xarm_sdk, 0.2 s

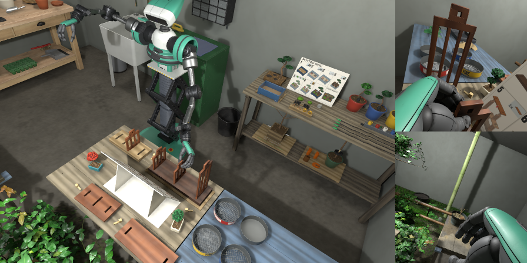R 553 -309 1359, 43 30 -85, 90 -7 43, 29, tips 15 25 124, 21 69 125, 4 69 126, -12 70 122, -28 71 110. L 599 664 968, 80 5 -60, 1 -100 -6, 5, tips 16 -40 125, 21 -59 124, 3 -59 127, -12 -69 122, -28 -72 110. Base. Camera 1323 1210 2112, -61 -39 -69, -60 79 9
right.set_servo_cartesian([553.0, -308.6, 1359.1, 153.3, -17.3, 94.1])
right.set_gripper_position(257)
right.move_thumb(15.5, 25.0, 124.3)
right.move_index(21.1, 69.0, 125.3)
right.move_middle(4.3, 69.1, 125.5)
right.move_ring(-12.4, 69.5, 121.8)
right.move_little(-27.9, 71.2, 109.5)
left.set_servo_cartesian([599.3, 663.9, 968.4, -174.2, -53.2, -3.8])
left.set_gripper_position(41)
left.move_thumb(15.8, -39.5, 124.6)
left.move_index(21.3, -59.5, 123.8)
left.move_middle(3.4, -58.7, 126.7)
left.move_ring(-12.4, -69.2, 121.7)
left.move_little(-27.9, -71.8, 109.6)
base.move(0.0, 0.0, 0.0)

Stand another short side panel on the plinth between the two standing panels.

right.set_servo_cartesian([553.2, -308.5, 1359.0, 153.4, -17.3, 94.0])
right.move_thumb(15.3, 25.0, 124.3)
right.move_index(20.9, 69.5, 125.4)
right.move_middle(4.3, 69.5, 125.9)
right.move_ring(-12.5, 70.2, 121.8)
right.move_little(-27.9, 71.1, 109.5)
left.set_servo_cartesian([599.6, 663.8, 968.1, -174.3, -53.2, -3.8])
left.set_gripper_position(0)
left.move_thumb(15.8, -39.5, 123.6)
left.move_index(21.3, -60.5, 123.8)
left.move_middle(3.4, -59.7, 126.7)
left.move_ring(-12.4, -70.2, 121.7)
left.move_little(-27.8, -72.4, 109.6)
base.move(0.0, 0.1, 0.0)
